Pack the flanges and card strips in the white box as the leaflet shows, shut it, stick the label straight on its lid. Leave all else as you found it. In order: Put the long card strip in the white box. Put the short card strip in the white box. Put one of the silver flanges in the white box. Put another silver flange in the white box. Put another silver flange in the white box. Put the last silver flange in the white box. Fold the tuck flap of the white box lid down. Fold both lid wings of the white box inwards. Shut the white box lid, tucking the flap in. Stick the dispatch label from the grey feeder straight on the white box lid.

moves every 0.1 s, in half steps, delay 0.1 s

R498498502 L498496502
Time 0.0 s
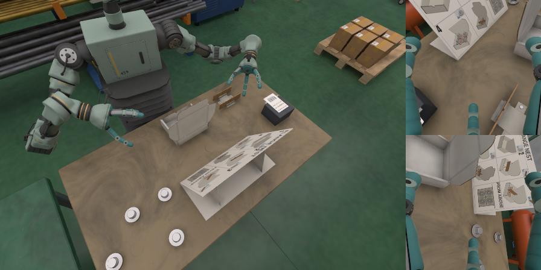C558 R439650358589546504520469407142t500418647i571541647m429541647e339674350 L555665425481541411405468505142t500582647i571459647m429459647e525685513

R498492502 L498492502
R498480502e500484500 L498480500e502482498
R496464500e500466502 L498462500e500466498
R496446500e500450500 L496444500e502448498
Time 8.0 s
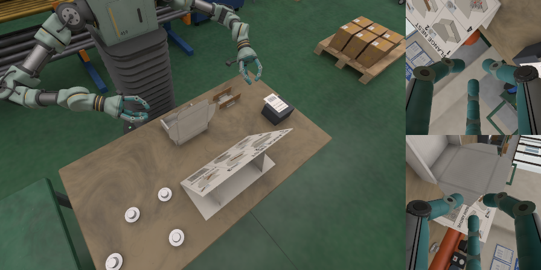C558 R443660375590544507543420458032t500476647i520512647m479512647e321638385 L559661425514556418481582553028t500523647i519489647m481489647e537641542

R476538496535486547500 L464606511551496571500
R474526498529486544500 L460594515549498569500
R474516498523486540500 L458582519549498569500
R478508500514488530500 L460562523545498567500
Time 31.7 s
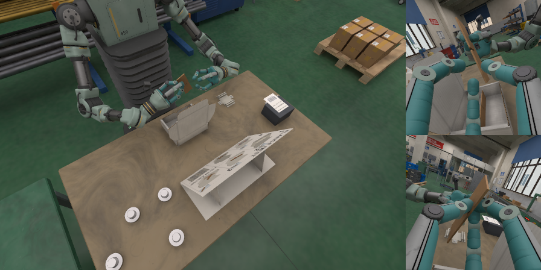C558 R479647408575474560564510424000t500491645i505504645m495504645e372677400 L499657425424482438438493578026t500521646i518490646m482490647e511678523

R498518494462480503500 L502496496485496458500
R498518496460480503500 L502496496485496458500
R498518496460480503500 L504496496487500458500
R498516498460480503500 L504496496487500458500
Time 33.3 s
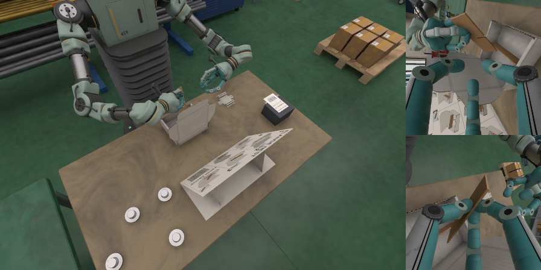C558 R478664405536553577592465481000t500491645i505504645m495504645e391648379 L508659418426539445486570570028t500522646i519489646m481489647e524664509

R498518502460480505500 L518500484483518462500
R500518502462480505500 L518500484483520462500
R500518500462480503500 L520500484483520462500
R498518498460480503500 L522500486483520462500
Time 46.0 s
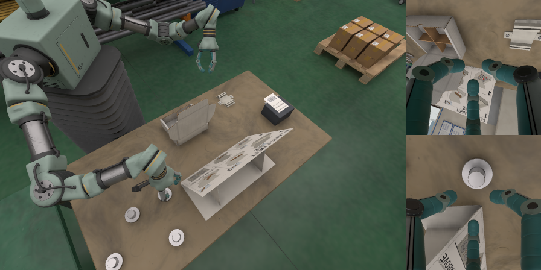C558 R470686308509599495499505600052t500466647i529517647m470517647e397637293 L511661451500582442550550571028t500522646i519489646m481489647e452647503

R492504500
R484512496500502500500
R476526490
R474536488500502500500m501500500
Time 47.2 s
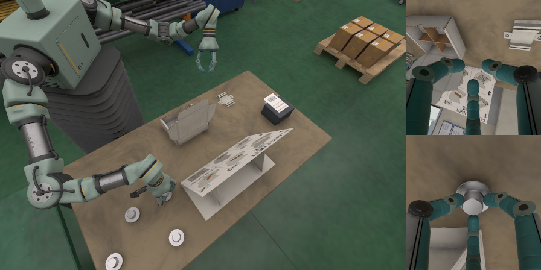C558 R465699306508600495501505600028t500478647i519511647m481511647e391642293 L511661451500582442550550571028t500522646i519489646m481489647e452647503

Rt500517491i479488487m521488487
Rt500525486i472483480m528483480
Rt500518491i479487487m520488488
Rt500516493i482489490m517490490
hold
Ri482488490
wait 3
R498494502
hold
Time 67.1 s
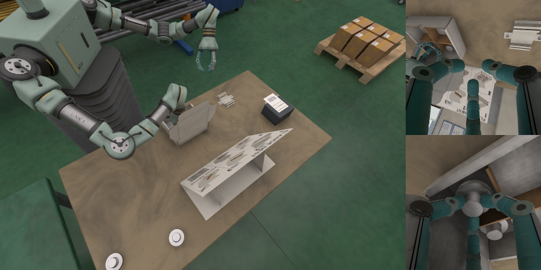C558 R480696380505600492541505591023t500479645i518508645m484509645e432644330 L511661452500581442550550570028t500522646i519489646m481489647e452647503

Rt500506498i493495497m506495497
Rt500499500i501501500m499500500
hold
Rm500501500
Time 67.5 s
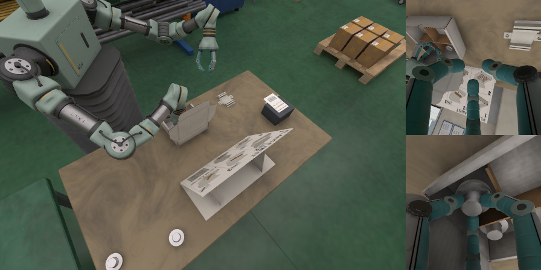C558 R481696380505600492540505591026t500477646i518507644m482509645e433644331 L511661452500581442550551570028t500522646i519489646m481489647e452647503

hold
Rt500501500
Ri501503502
R496510498t500501500
R496506498i502504503
R494498496t500501499
R490482496i502505502
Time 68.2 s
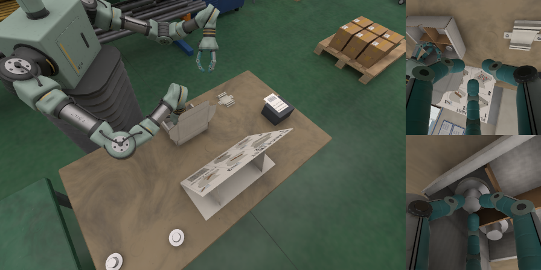C558 R481696380505600492540506591025t500478645i518508645m483510645e433644331 L511662452500581442550551570028t500522646i519489646m481489647e452647503

R484466494498502498500
R466450491500506500500t500500501m499501500
R444442483500510500500t500498501i501500500m497501501
R418440473500516502500m497502501
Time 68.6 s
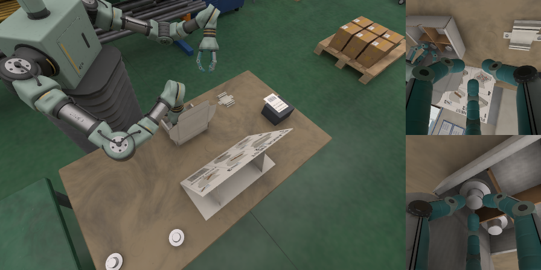C558 R476689378505599491543506590027t500479646i520512646m482510645e433638326 L511662452499581442550551571028t500522646i519489646m481489647e452647504

R401440462502522502500t500498501i501500500e473448432
R393444448502526502500t500498501m498501501
R393448438502526502500
R397454426502528502500
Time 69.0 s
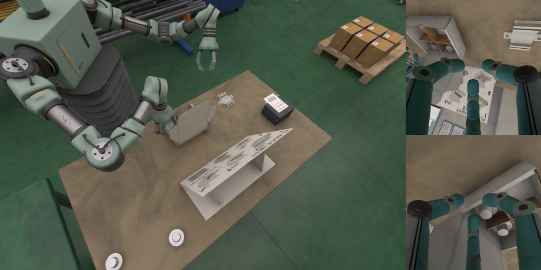C558 R458679370504600491555505583031t500476647i521512647m480512647e426628312 L511661452499581442550551570028t500522646i519489646m481489647e452647504

R403462418502530504500
R412472405500532504500e409472413
R422482395500530502500t500496500i504502500m496502500
R436492385500530500500t500490500i509505500m491505500
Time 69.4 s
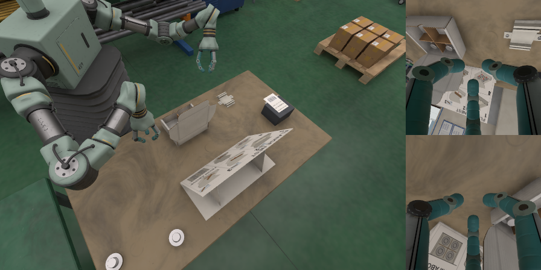C558 R441674351501600492571505570035t500474647i522513647m478513647e410621296 L511661451500581442550551570028t500522646i519489646m481489647e452647504

R448500377500530500500
R462508373498528500500
R470514372498528498500
R478520372498526498500
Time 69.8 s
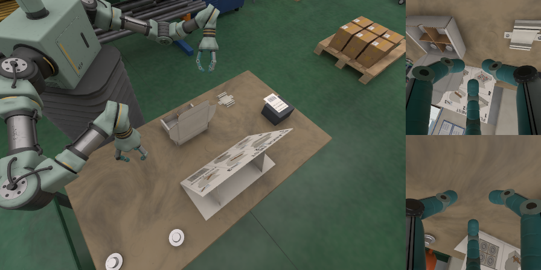C558 R434676329501600491583504556052t500466647i529517647m471517647e387619284 L511661451500581442550550571028t500522646i519489646m481489647e452647503

R484524370498526496500
R488524370498524496500
R490524370498524496500
R492524370498524496500
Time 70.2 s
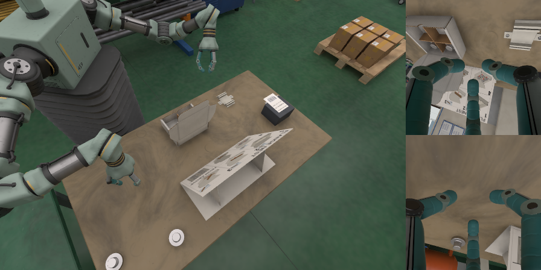C558 R433680308501600491589503545052t500466647i530517647m471517647e370615280 L511661451500581442550550571028t500522646i519489646m481489647e452647503

R492522370500526496500
R490520370500526496500
R486516370500528494500
R484512370500528494500
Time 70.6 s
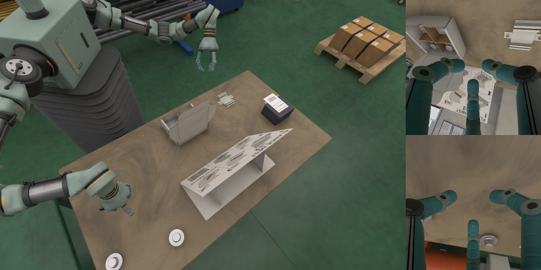C558 R431685284501600491596501529052t500466647i530517647m471517647e362612279 L511661451500582442550550571028t500522646i519489646m481489647e452647503

R480508370500528494500
R478504372500528494500
R478502376500528494500
R480498388500528494500
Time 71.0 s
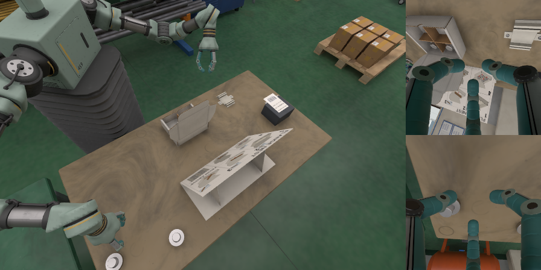C558 R428687261503600492599498512052t500466647i530517647m471517647e358611279 L511661451500582442550550571028t500522646i519489646m481489647e452647503

R484498404502524496500
R489498430500518496500
R493498456500510498500
R496496480
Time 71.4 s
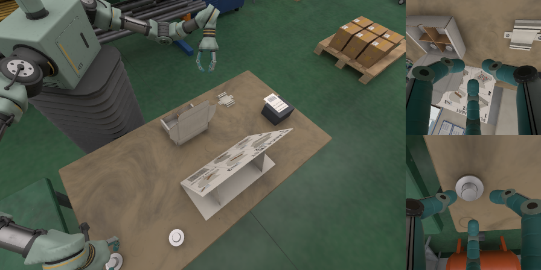C558 R426687246504600492600496500052t500466647i530517647m471517647e360612279 L511661451500582442550550571028t500522646i519489646m481489647e452647503

R498496494
R498496500
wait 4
R498496504
R498496506
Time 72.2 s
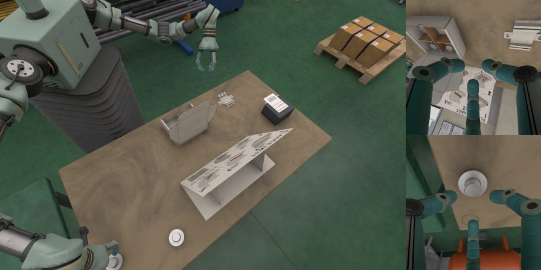C558 R426687245504600492600496500052t500466647i530517647m471517647e361612279 L511661451500582442550550571028t500522646i519489646m481489647e452647503

hold
hold
hold
R498502500t500501500i499500500m501500500
R498510500t500505499i495497499m506497499
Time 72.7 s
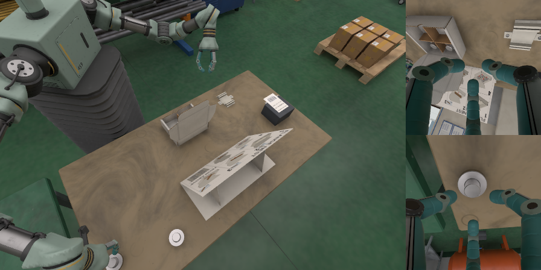C558 R426687245504600492600495500052t500466647i529517647m471517647e360612279 L511661451500582442550550571028t500522646i519489646m481489647e452647503

R498522500t500502500i498499500m502499500
R498532502t500505499i494496498m507496498
R498538502500502500500t500499500i501501500m499501500
R498540502
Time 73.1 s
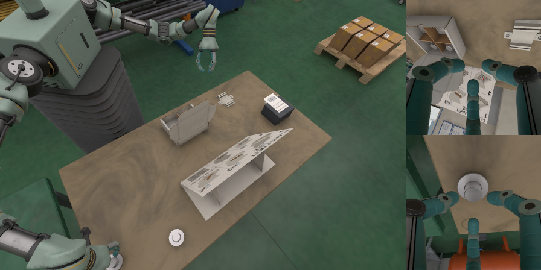C558 R426692245504600492600496499042t500470646i525514645m476514646e362614279 L511661451500582442550550571028t500522646i519489646m481489647e452647503

R498536502
R498528502t500503501i498499501m503498501
R498518502t500511500i491495500m509494500
R498510502t500511500i490494500m510494500
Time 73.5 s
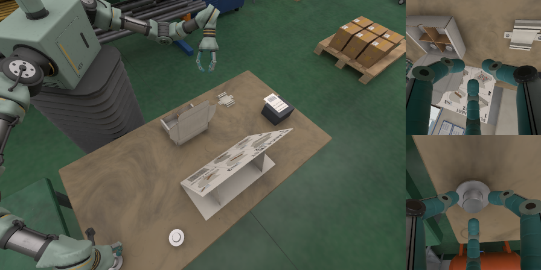C558 R426699245504600492600496499035t500475647i523513647m478513647e363617280 L511661451500582442550550571028t500522646i519489646m481489647e452647503

Rt500506500i495497500m504498500
Rt500506497i492495496m509495496
R500498502t500514493i483490490m518490490
Rt500523488i473484482m527484481
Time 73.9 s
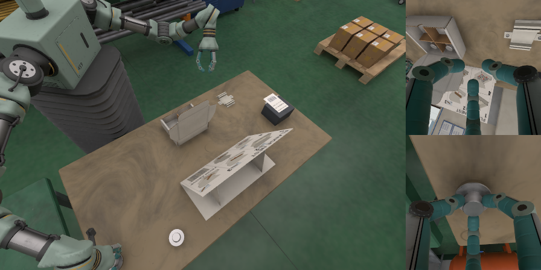C558 R426700245504600492600496499025t500479646i518510645m483510645e364617280 L511661451500582442550550571028t500522646i519489646m481489647e452647503

Rt500523488i473484482m527484481
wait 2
R498488502t500522488
R498482504
R500470510
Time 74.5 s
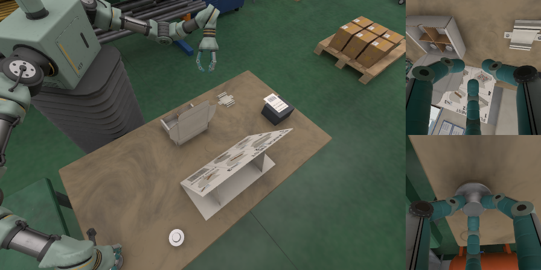C558 R426699245504600492600496499023t500480645i517510645m484509645e364617280 L511661451500582442550550571028t500522646i519489646m481489647e452647503

R502460520
R511454544502500498500
R517454568502498498500
R525462594
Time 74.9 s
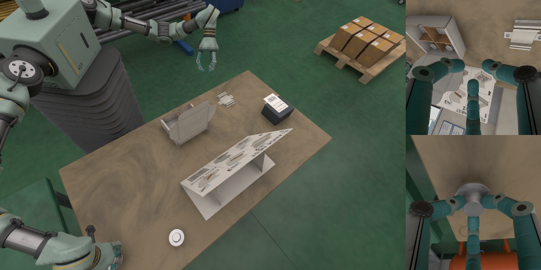C558 R427694249505600493600495499023t500480645i517510645m484509645e361614279 L511661451500582442550550571028t500522646i519489646m481489647e452647504

R528468612502498500500
R530472622502498500500
R528472624
R524472624
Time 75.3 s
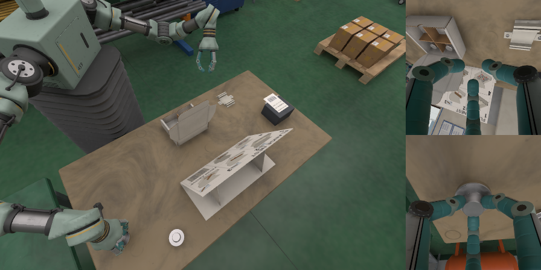C558 R433688271505600493600495500023t500480645i517510645m484509645e361613279 L511662451499582442550550571028t500522646i519489646m481489647e452647503

R522472626500498500500
R520470626
R518470626500496500500
R516470626e552512505
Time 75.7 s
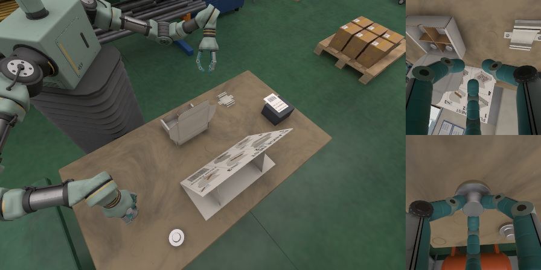C558 R437684291505600493600495501023t500480645i517510645m484509645e366615280 L511661451500582442550550571028t500522646i519489646m481489647e452647503

R516472626
R516472626500498500500i475484483
R516474628
R518474628500496500500
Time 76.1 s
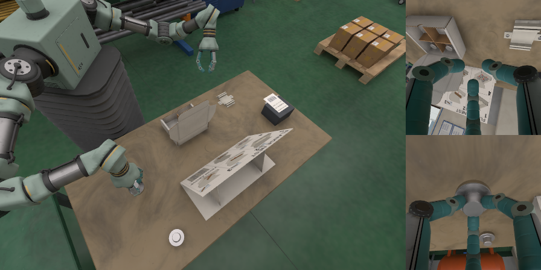C558 R440680313506600493600495503023t500480645i517510645m484509645e378618282 L511661451500582442550550571028t500522646i519489646m481489647e452647503

R520476628
R522478626500496500500
R524482626
R528486626500498500500
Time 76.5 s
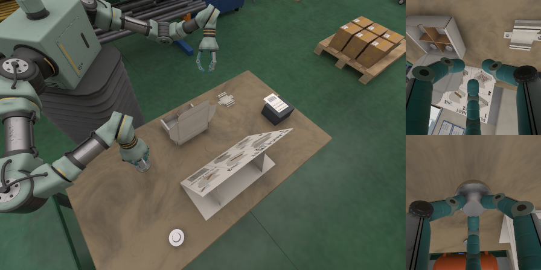C558 R444677335506600493600495505023t500480645i517510645m484509645e396620288 L511661451500582442550550571028t500522646i519489646m481489647e452647503

R530490626500498500500
R536492623500496500500
R538496621e611508588
R544502619500496500500e603514594
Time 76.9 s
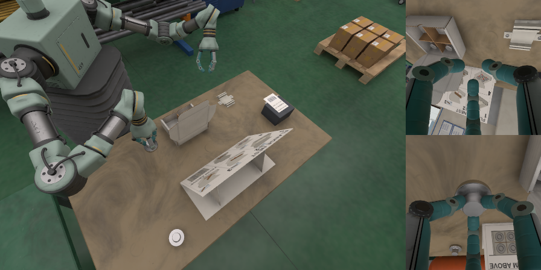C558 R450676357506600492600495507023t500480645i517510645m484509645e417620301 L511662451500582442550550571028t500522646i519489646m481489647e452647504

R546508617e594518599
R552512613500496500500e584518601
R554514611i475483483m525484483
R554516603502496500500
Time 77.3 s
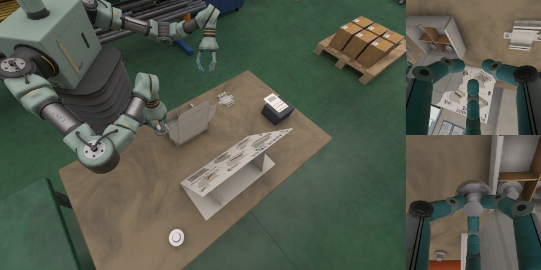C558 R461679380505600492600496509023t500480645i517510645m484509645e433623319 L511662451500581442550550571028t500522646i519489646m481489647e452647504

R549518591
R539514567
R527508544
R512502520
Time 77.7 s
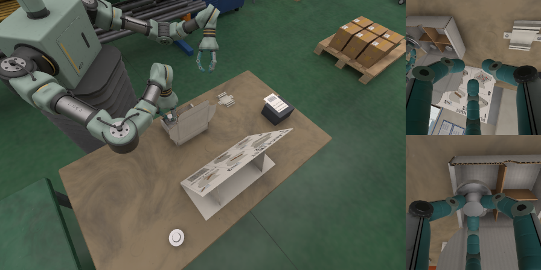C558 R468682394505600493599496510023t500480645i517510645m484509645e440625333 L511662452499581442550551570028t500522646i519489646m481489647e452647504

R502498506
hold
hold
hold
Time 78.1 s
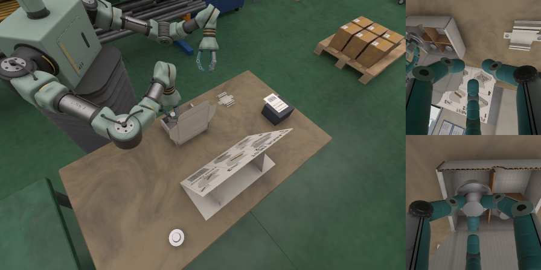C558 R469683395505600493599495510023t500480645i517510645m484509645e441626334 L511662452500581442550551571028t500522646i519489646m481489647e452647504

R498494500500498500500
hold
R496496500e500512506
R496500498t500523487e498516504
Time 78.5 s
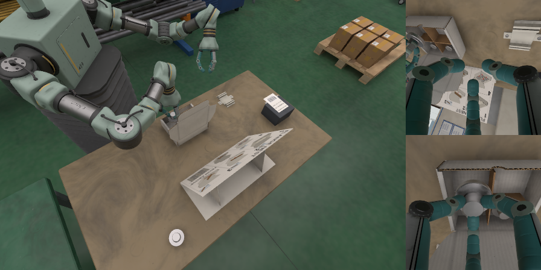C558 R469683395505600493599496511023t500480645i517510645m484509645e441626334 L511662452499581442550551570028t500522646i519489646m481489647e452647504

R494508498502498502500e496520502
R494516498
R492524498502498502500
R494532500502498502500
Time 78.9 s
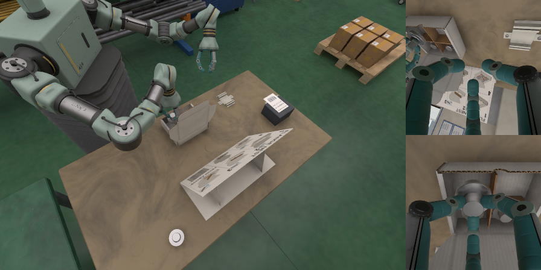C558 R469687395504600494599497512023t500480645i517510645m484509645e440630334 L511662452500581442550551571028t500522646i519489646m481489647e452647504

R496536500
R496538500
R496534500
R498528498
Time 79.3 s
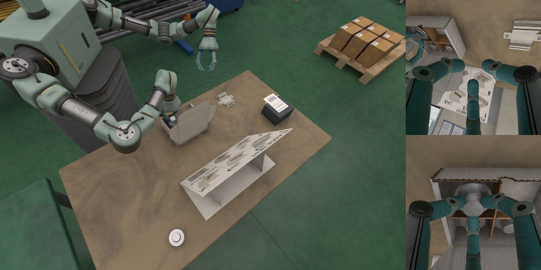C558 R468693395503600495599498512023t500480645i517510645m484509645e438635334 L511662452499581442550551571028t500522646i519489646m481489647e452647504

R500522498
R500516498
R498510500
R498506500
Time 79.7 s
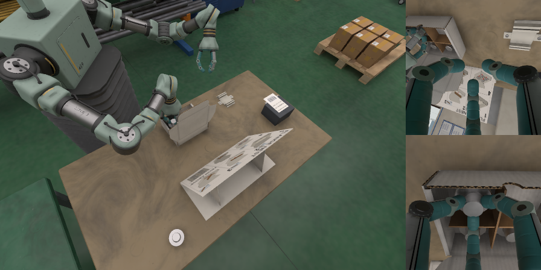C558 R469698395503600495599497512023t500480645i517510645m484509645e437638334 L511662452500581442550551571028t500522646i519489646m481489647e452647504

R498502500
hold
R498502498t500512495i487490493m513492493
Rt500501500i499500500m501500500
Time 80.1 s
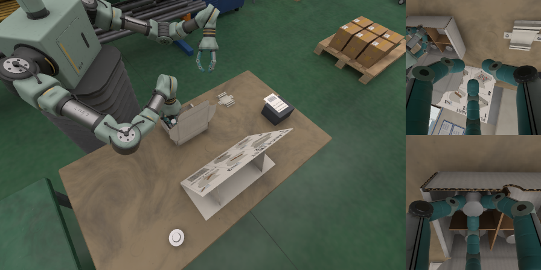C558 R469698395504600494599497512024t500479646i518510645m484509645e437639335 L511662452500581442550551570028t500522646i519489646m481489647e452647504

R498502498t500499500i501500500m499501500
hold
hold
hold
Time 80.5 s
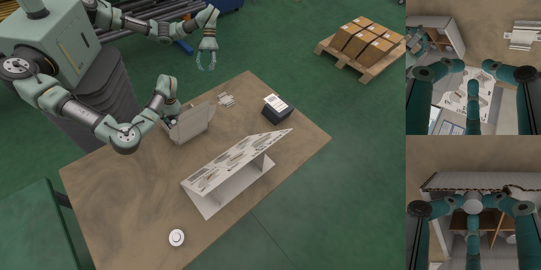C558 R469698395504600494599497512027t500477646i519511645m483509645e437639335 L511661452500581442550551570028t500522646i519489646m481489647e452647504

Ri499500499
Rt500502499i498499499
R498498498
R498492498m501500500
R496482496t500502499e500496498
R494466492t500503499e502486492
R486454480i498499499
R473450462500498500500t500500501i500501501m498501501
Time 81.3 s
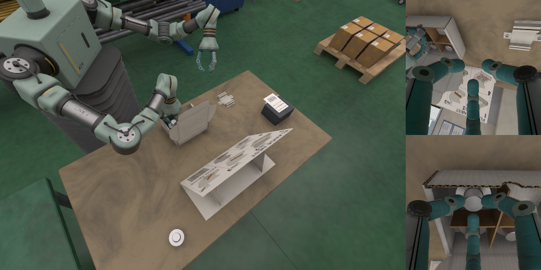C558 R468693394504600495599497512024t500480645i518510645m483509645e437636333 L511662452499581442550551570028t500522646i519489646m481489647e452647504

R461450441498498498500t500497501i502501501m497502501
R449454419498496498500i503502501m496502501
R444456401498496498500t500497501i502501501m497502501e449468407
R444460391498494500500i502501501e436472403
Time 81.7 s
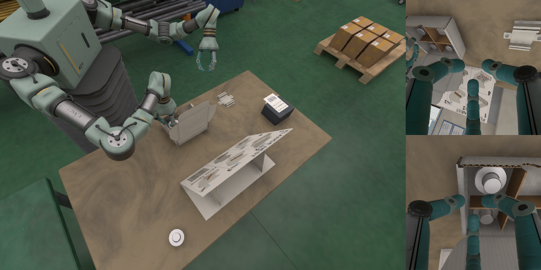C558 R462686384505600494599496514029t500477646i520511646m481511646e432629319 L511662452499581442550551570028t500522646i519489646m481489647e452647504

R450462387498494498500e426476405
R456468385496494498500e421476409
R468472380e413486415
R480478378496496500500
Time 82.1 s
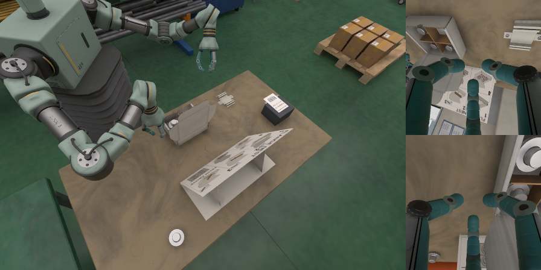C558 R453680363507600493598494518032t500476647i521512646m480512646e417625302 L511661451500581442550551570028t500522646i519489646m481489647e452647504

R494484376498494500500
R506492376498494498500
R520498378498494498500t500492500i507504500m492504500
R532504379496494498500t500490500i509505500m491505500
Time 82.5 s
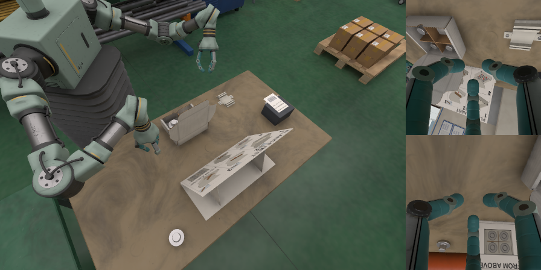C558 R453678341508599492598494521032t500476647i521512646m479512646e401623291 L511661451500581442550550571028t500522646i519489646m481489647e452647503

R542510383496494498500
R548514387496494498500
R552516389498494496500
R554516389498494496500
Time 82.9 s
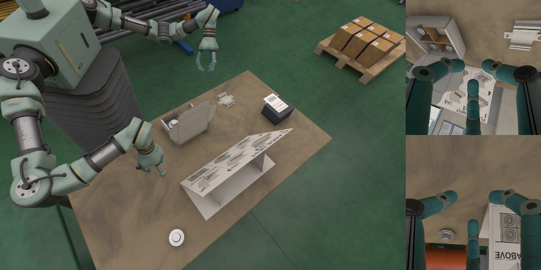C558 R461680320509599491597494524051t500466647i529517646m471517646e395625288 L511661451500581442550550571028t500522646i519489646m481489647e452647503

R554518389498494496500
R552518391496494496500
R548516391496492496500
R542512389494492496500
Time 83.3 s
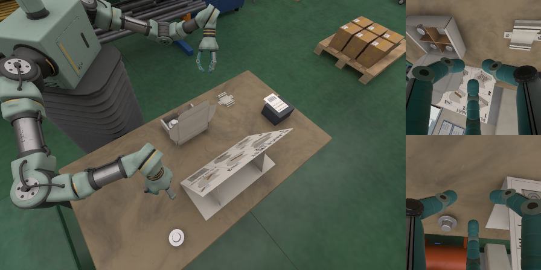C558 R471684299510599490596493528052t500466647i530517646m471517646e396627289 L511661451500582442550550571028t500522646i519489646m481489647e452647503

R534510387494494494500
R528508390494494494500
R522506394494494494500
R517502406494494494500
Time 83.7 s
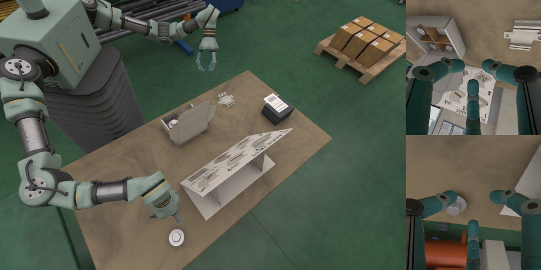C558 R477686279513598488594491532052t500466647i530517646m471517646e399628291 L511661451500582442550550571028t500522646i519489646m481489647e452647504

R513500426496494494500
R509500450496496496500
R506498474
R502498492
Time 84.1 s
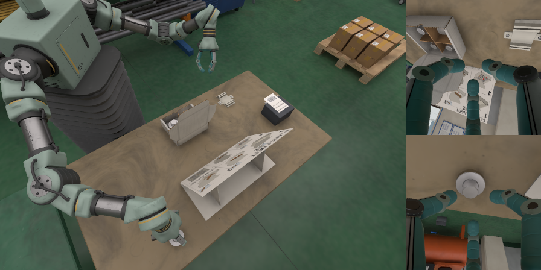C558 R480687265516598487593490535052t500466647i530517646m471517646e402628293 L511661451500582442550550571028t500522646i519489646m481489647e452647504

hold
hold
hold
R498502502t500502499i497499499m503499499
R498508502t500508498i491495497m509495497
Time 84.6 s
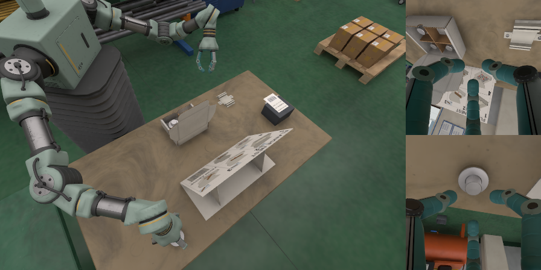C558 R480687265516598486593490535052t500466647i530517646m471517646e402628293 L511661451500582442550550571028t500522646i519489646m481489647e452647504

R498522504t500503499i496498499m504498499
R498532506t500508498i491494497m510494497
R498538506t500497501i504502502m496502502
R500538504
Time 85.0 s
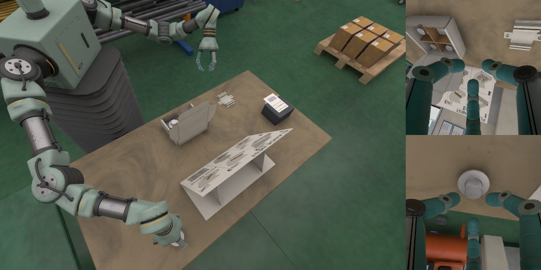C558 R480693265516598486593490535035t500473645i522512644m479512644e403631294 L511661451500582442550550571028t500522646i519489646m481489647e452647504

R498534504t500495502
R498528504t500502501i498499501m502499501
R496518502t500511500i490495500m510494500
R498510502t500512500i490494500
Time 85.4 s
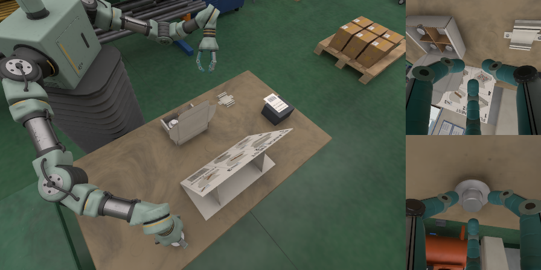C558 R480699265516598487593490535044t500470647i526515647m474515647e404633296 L511661451500582442550550571028t500522646i519489646m481489647e452647504

R498504502t500503499i496498499m504498499
Rt500509496i488493494m512493494
R498498504t500518491i478487486m522487486
Rt500524487i472484480m528484480
